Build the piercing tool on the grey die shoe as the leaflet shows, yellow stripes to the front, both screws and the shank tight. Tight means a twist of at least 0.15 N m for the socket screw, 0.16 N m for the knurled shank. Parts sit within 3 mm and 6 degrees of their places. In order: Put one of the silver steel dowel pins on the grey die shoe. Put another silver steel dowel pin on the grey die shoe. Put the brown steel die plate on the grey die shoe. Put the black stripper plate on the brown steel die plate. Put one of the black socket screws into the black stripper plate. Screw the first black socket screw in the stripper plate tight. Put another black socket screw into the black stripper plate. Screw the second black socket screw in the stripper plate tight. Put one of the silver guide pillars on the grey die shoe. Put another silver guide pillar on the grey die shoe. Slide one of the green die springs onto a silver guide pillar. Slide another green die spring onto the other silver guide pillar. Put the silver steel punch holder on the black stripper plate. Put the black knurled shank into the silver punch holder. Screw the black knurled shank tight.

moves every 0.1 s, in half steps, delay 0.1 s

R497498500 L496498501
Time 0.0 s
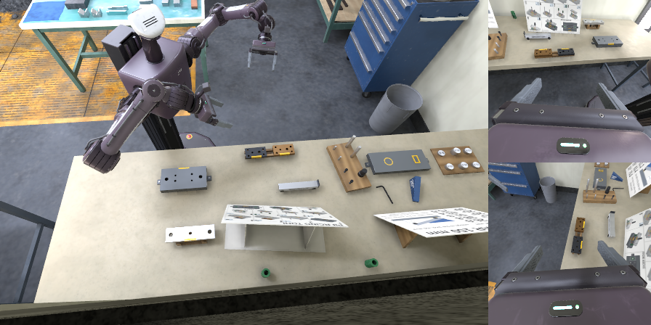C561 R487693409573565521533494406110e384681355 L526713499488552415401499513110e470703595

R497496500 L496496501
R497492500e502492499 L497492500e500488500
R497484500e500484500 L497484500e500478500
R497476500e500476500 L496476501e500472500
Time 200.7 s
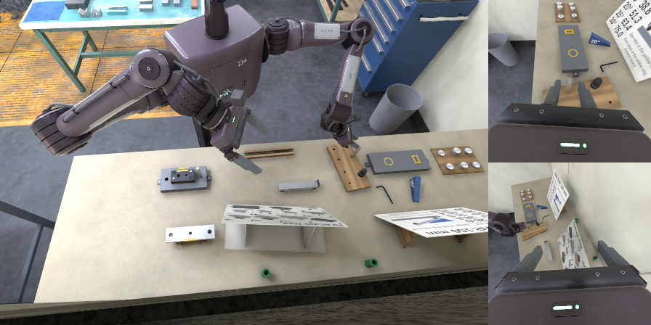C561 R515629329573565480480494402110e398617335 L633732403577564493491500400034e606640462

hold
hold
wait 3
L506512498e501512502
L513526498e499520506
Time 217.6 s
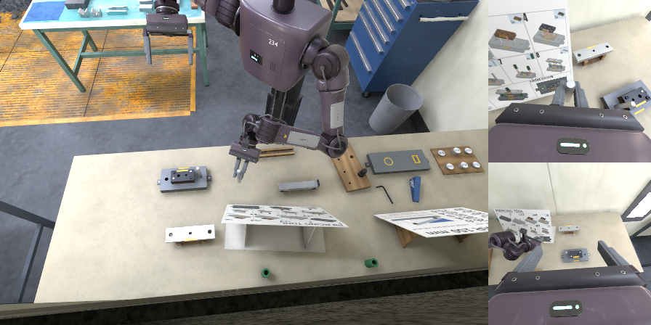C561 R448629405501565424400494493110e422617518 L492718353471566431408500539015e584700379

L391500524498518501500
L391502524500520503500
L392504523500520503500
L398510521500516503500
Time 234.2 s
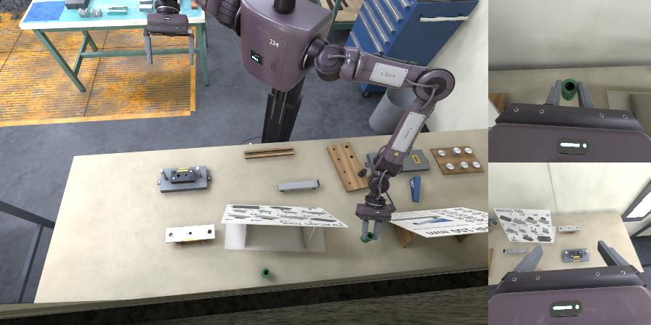C561 R448628405501565424400493493110e422617518 L621735303489562422401500514030e644627394

L438444584500548500500e507444552
L428444578500550500500e501448544
L418448571501552502500
L406452557500550503500
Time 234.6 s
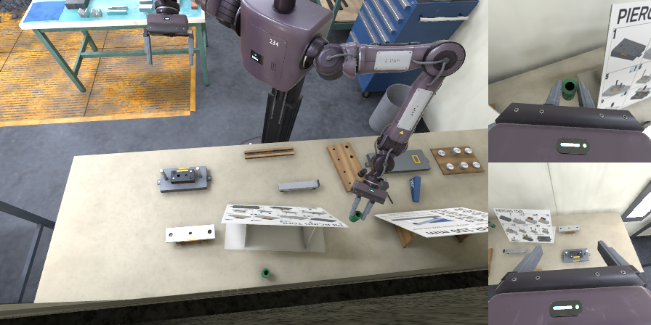C561 R448628405501566424400493493110e422617518 L603722321459562433415500553030e644615404

L398456543498546501500
L391462531500542500500
L389470518501538502500
L387476509501534502500e498512477
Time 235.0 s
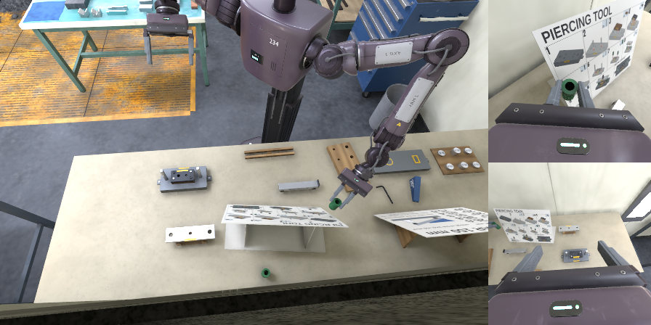C561 R448629405501566424400494493110e422617518 L579715326440562449435500576030e642610403

L388478501500530500500e499522471
L390480497500524500500e497530462
L391484494500520500500
L390486492498516501500
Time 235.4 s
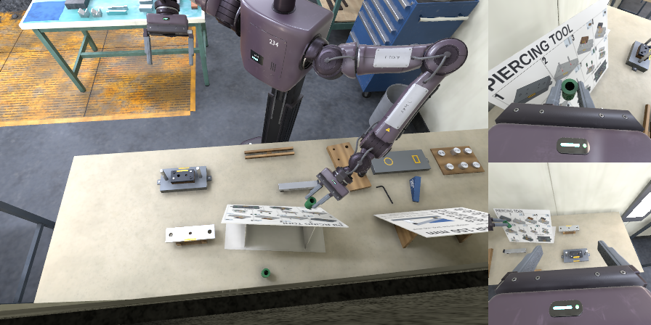C561 R448629405501566424400494493110e422617518 L558711325433562460448500586030e641616395

L391488494498512501500
L392488498498510501500
L392488503500506500500
L391490511500502500500
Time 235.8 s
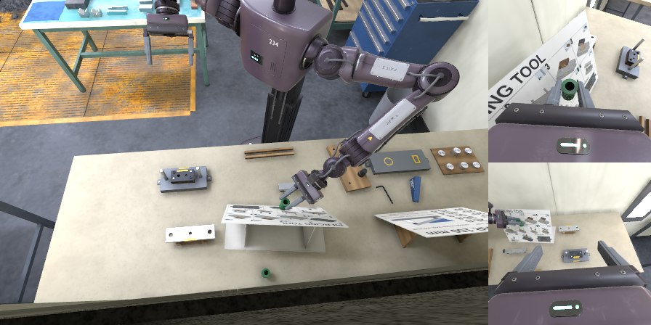C561 R448629405501566424400494493110e422617518 L533710324430562465455500589030e638628383

L393492520
L395496530
L397498536498498501500
L402500545498496501500
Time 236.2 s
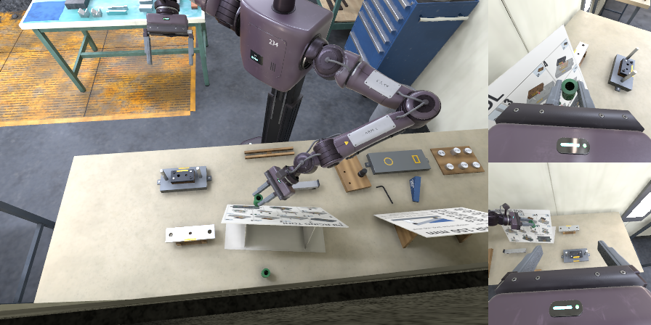C561 R448629405501566424400494493110e422617518 L510709329430561464455500589030e629644371

L405504553
L407508559e425564456
L410510564e420562462
L414510569500500500500e417562469
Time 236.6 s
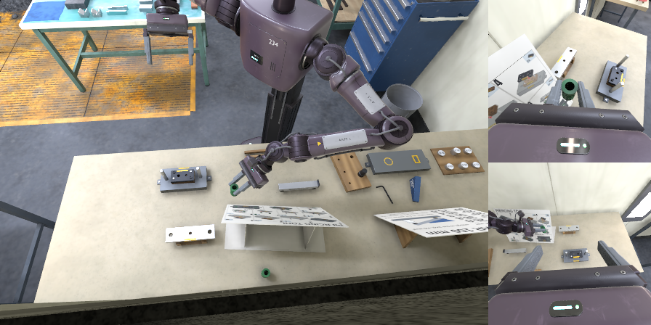C561 R448629405501566424400494493110e422617518 L489711341430561463454500589030e614658362

L418514571
L418516571500502500500
L420518574500504500500
L423520574500504500500
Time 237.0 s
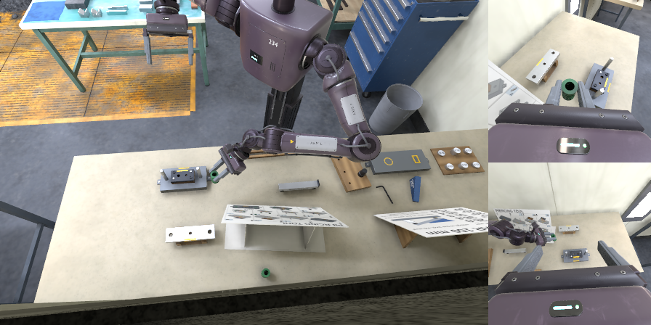C561 R448629405501566424400494493110e422617518 L470715356430562464455500589030e595671358

L428524574500504500500
L436526568501504502500
L449528555501504502500
L467528537
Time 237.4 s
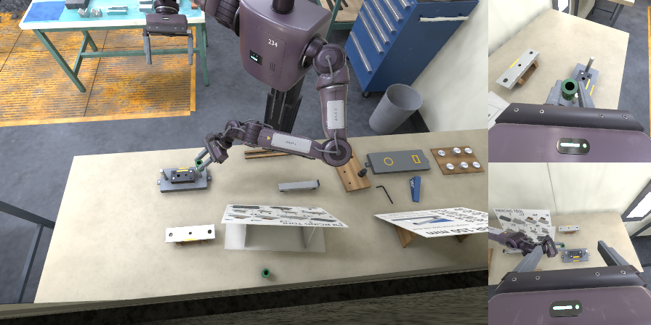C561 R447629405501565424400494493110e422617518 L454722372429562467457500590030e579679360

L484526519
L496518508
L502512503
hold
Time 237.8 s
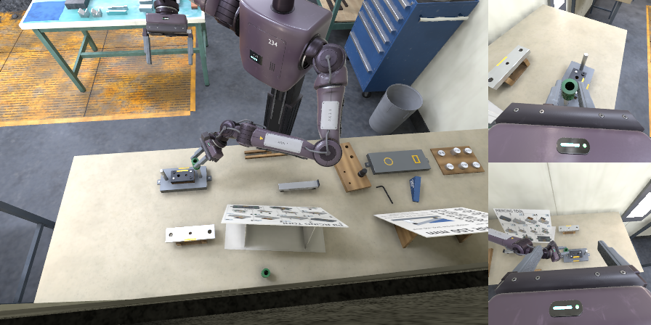C561 R447629405501565424400494493110e422617518 L452726373429562467458500591030e576681361

hold
L503498500
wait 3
L504498499
L506498498
hold
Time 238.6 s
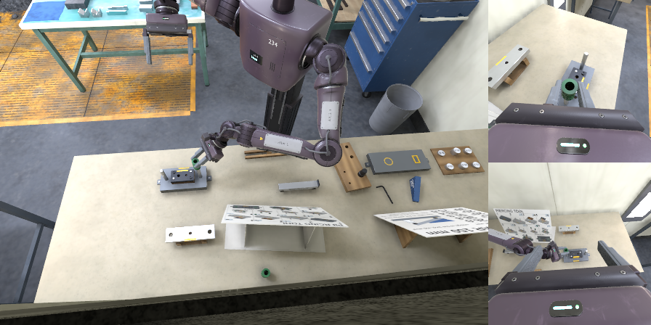C561 R447629405501565424400494493110e422617518 L453727373429562467458500591030e576681361

hold
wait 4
L503502500
L503506500
L503508500497500500500
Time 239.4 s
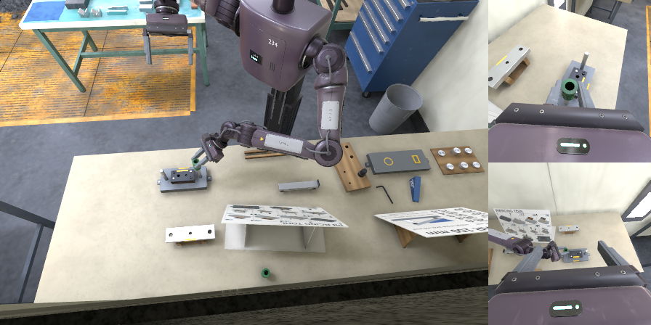C561 R447629405501565424400494493110e422617518 L453727373429562467458500591030e576681361

L501508502
L501508502
L503508500
L503508500
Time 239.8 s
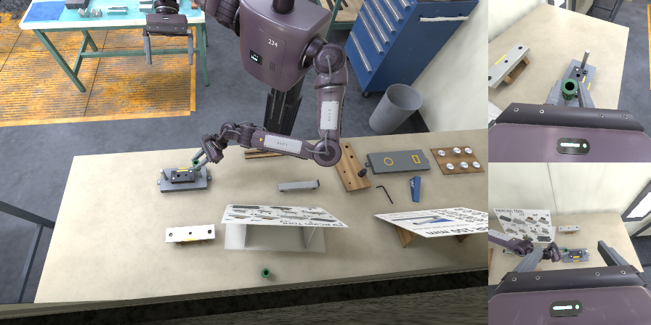C561 R447629405501565424400494493110e422617518 L453729373429562466457501591030e576681361

L503508500
L503508500
L503504500
hold
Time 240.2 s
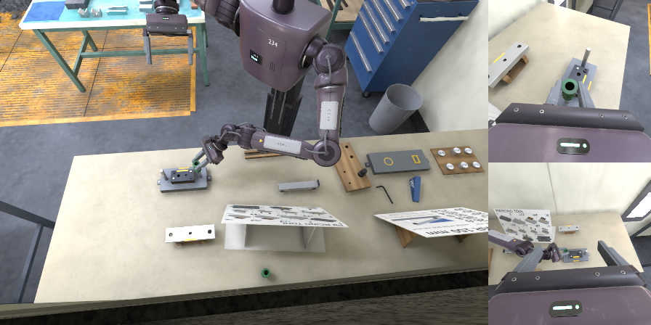C561 R447629405501565424400494493110e422617518 L453732373429562466458501591030e575681361

hold
L503510500
L503522500
L504532502
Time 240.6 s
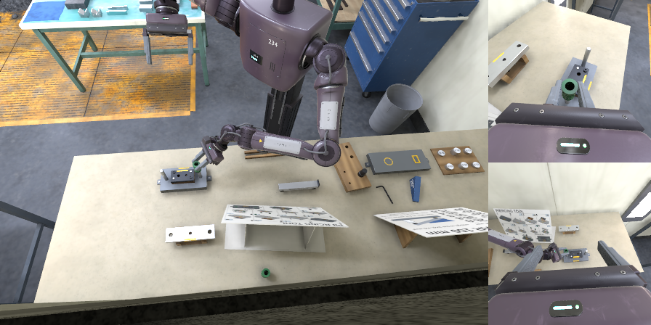C561 R447629405501565424400494493110e422617518 L453733373429562466457501591030e575681361

L504540502
L503544500
L503542500
L504540502
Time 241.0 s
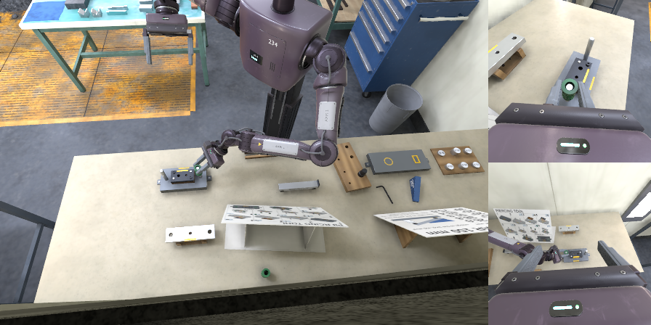C561 R447629405501565424400494493110e422617518 L453742373429562466457501590030e574683362

L504538502
L503528500
L503518500
L503508500
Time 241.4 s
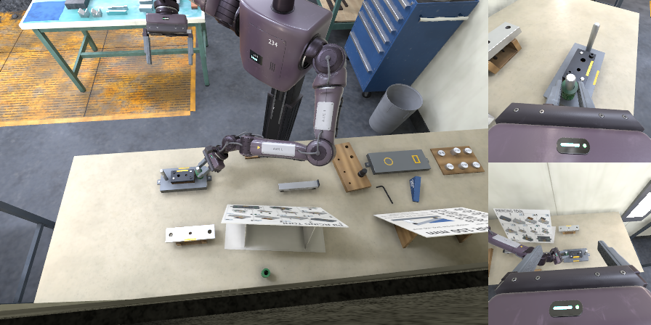C561 R447629405501565424400494493110e422617518 L453750373429561466458501591030e572685364

hold
hold
hold
L504502502502500499510
L504500502502500499509
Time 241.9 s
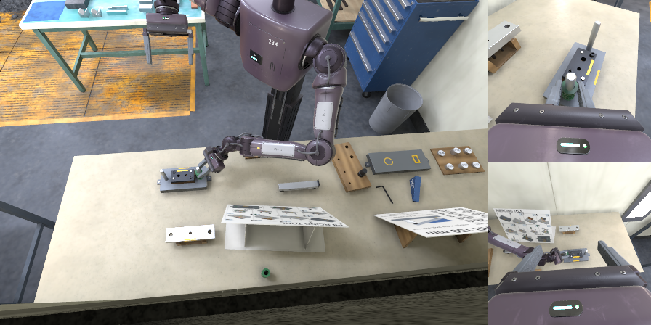C561 R447629405501565424400494493110e422617518 L453750373429561466457500590030e572685364

hold
L503498500
hold
hold
hold
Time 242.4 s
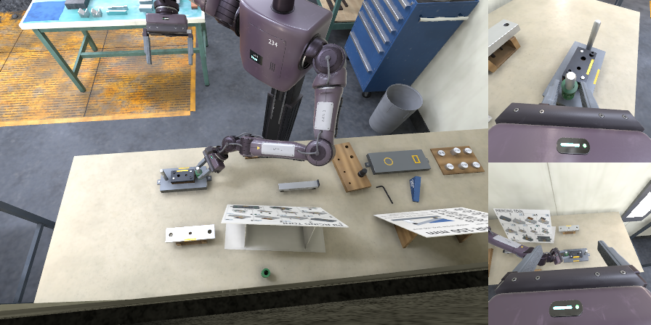C561 R447629405501565424400494493110e422617518 L453751373429562466457500590039e572685364

hold
L515488506
L530476513
L540468517
L548464514
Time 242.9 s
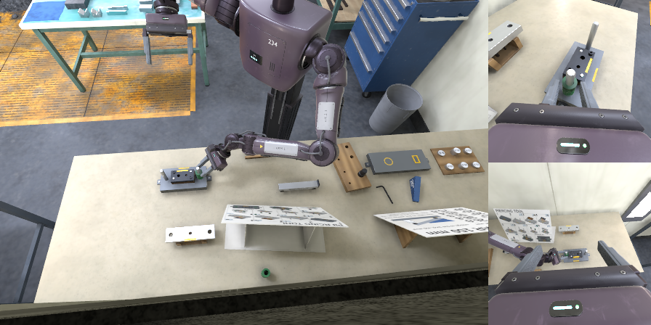C561 R447629405501565424400494493110e422617519 L458746375429562466457500590039e577683362

L563470498500498500500
L577476480500494497506
L591482465500490497500
L598486455502488499500
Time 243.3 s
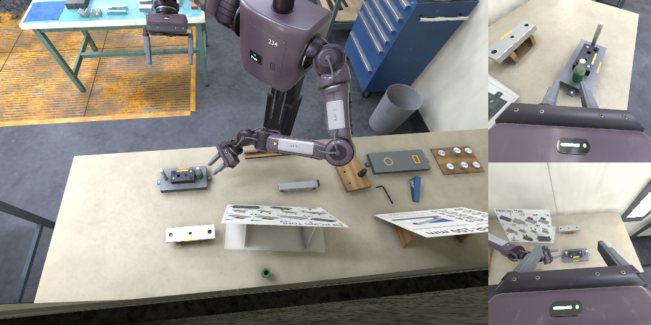C561 R447629405501565424400494493110e422617519 L474741371431563464454501589039e591677360

L602488449503488498500
L602488449502488496500
L601490448502486496500
L601490448502484496500
